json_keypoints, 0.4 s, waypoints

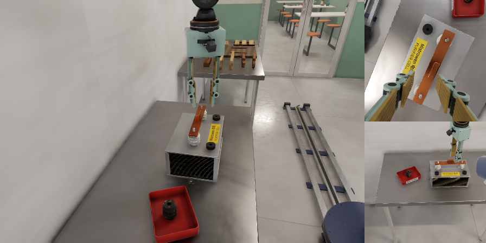R 883 149 237, 1 0 -100, 96 29 1, 51. Camera 771 916 599, 21 -84 -51, -97 -22 -3
{"arm": {"points": [882.7, 148.4, 356.5, 849.2, 138.3, 236.3, 917.5, 158.9, 236.7]}}

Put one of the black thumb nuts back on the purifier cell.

{"arm": {"points": [844.7, 85.9, 351.6, 822.9, 57.9, 231.6, 866.7, 114.1, 231.7]}}
